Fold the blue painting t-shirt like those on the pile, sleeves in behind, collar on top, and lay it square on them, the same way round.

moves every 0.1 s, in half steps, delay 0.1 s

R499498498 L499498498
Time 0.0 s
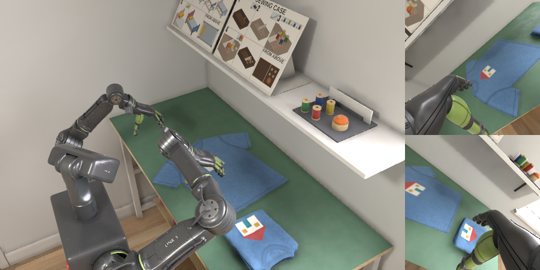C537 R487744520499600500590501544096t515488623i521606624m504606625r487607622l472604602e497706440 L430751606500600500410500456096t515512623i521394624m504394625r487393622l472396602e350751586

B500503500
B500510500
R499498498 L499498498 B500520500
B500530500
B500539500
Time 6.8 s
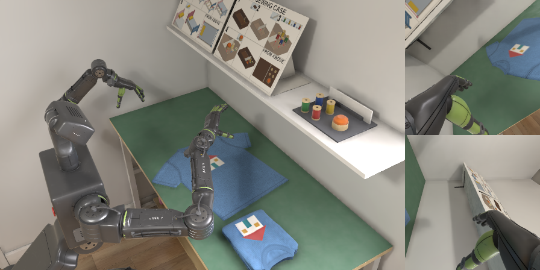C537 R513743588572549549483444581096t515488623i521606624m504606625r487607622l472604602e483746471 L402751662500600500410500456096t515512623i521394624m504394625r487393622l472396602e323751642

R546612420489548577500
R528604419488546570500
R514594422488542563500
R502582427488538556500
R494570431487536548500
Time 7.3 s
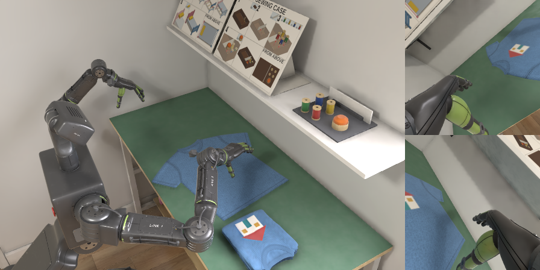C537 R521774566536592517553465578096t515488623i521606624m504606625r487607622l472604602e482753464 L402751662500600500410500456096t515512623i521394624m504394625r487393622l472396602e323751642

R489560440487530541500
R487548448488524535500
R486536457491520527500
R489526468492516521500
R491516476493512515500
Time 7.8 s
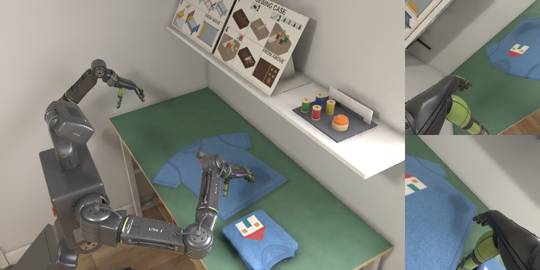C537 R516788551505600502577495563096t515488623i521606624m504606625r487607622l472604602e482756460 L402751662500600500410500456096t515512623i521394624m504394625r487393622l472396602e323751642

R495506485498506508500
R497502493
hold
hold
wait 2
R499496497
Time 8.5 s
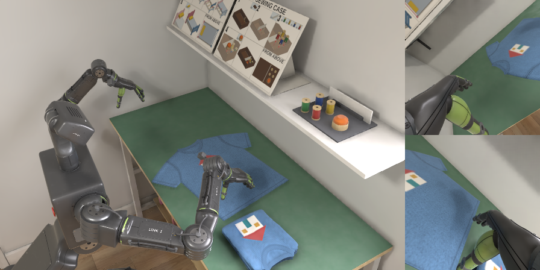C537 R515790549500600500580500560096t515488623i521606624m504606625r487607622l472604602e481757460 L402751662500600500410500456096t515512623i521394624m504394625r487393622l472396602e323751642

R500494496
hold
hold
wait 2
L499500497500498500500
L501506498
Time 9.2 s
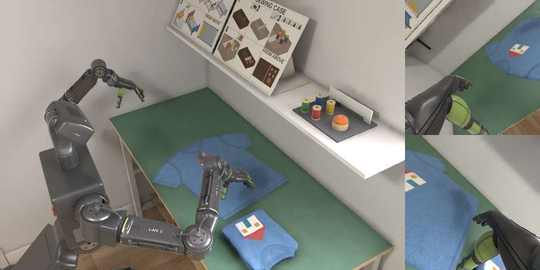C537 R515790548500600500580500560096t515488623i521606624m504606625r487607622l472604602e481757459 L402751662500600500410500456096t515512623i521394624m504394625r487393622l472396602e323751642

L504512500497496501500
L506518501495494501500e506512501
L509524501495492501500e506518501
L513530498495490501500e511522502
L515536498495490501500e509522501
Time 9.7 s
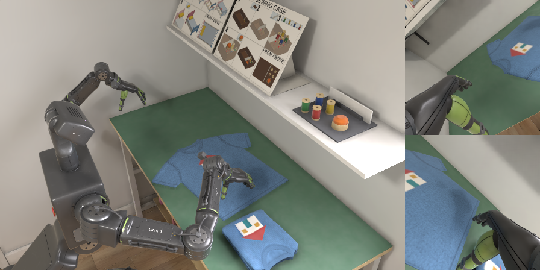C537 R515790548500600500580500560096t515488623i521606624m504606625r487607622l472604602e481757459 L404757663499600496413497451096t515512623i521394624m504394625r487393622l472396602e324753642

L519536495493490500500e513526501
L525542494493488500500e520526502
L531544491493488500500e520526502
L534546486495490501500e524526503
L540544480495492501500e530526504
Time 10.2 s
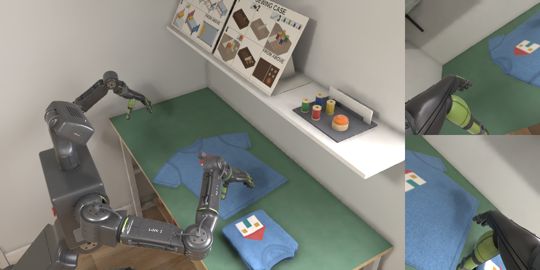C537 R515790548500600500580500560096t515488623i521606624m504606625r487607622l472604602e481756460 L411769662499599489419492443096t515512623i521394624m504394625r487393622l472396602e328760643

L547542477495494501500e536526505
L550542471497494501500e539524505
L553538466e539520505
L555534463500496500500e541516506
L556530461e545512506
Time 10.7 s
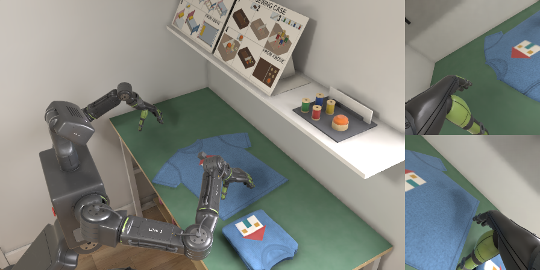C537 R515790548500600500580500560096t515488623i521606624m504606625r487607622l472604602e481756459 L424781655498599486422490439096t515512623i521394624m504394625r487393622l472396602e338766644

L555526458503500499500e546508504
L553520457505502499500e546504504
L551516458507502500500e544500505
L546514458507502500500e544496505
L542510460508502498500e540494503
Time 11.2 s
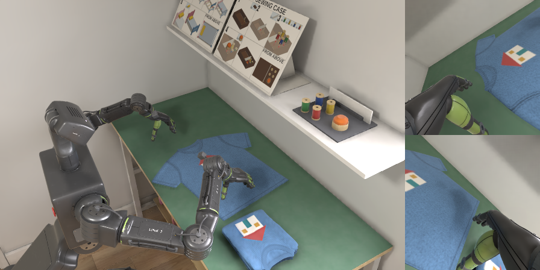C537 R515790548500600500580500560096t515488623i521606624m504606625r487607622l472604602e481756459 L439788644498599490422492438096t515512623i521394624m504394625r487393622l472396602e350768645

L538506464508502498500e536494503
L534504467508502498500e533490503
L527502470508502498500e528490503
L522500476507502497500e525492501
L519500481505502499500e521494501
